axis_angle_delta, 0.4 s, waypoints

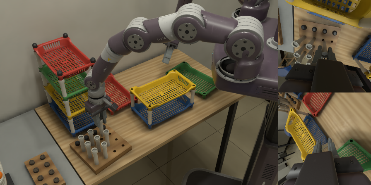R 407 -244 164, 15 56 -82, 37 -80 -47, 25. L 548 227 129, 1 0 -100, -47 -88 0, 22. Base. Camera 67 1008 1037, 28 -71 -64, -94 -35 -2

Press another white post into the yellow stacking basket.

right position: -9.1 -11.6 -2.1; rotation: -0.01 -0.01 -1.00 26.1
left position: -4.6 -10.4 7.8; rotation: -0.20 0.98 0.01 0.3; gripper: 0.0
base: 0.0 0.0 0.0
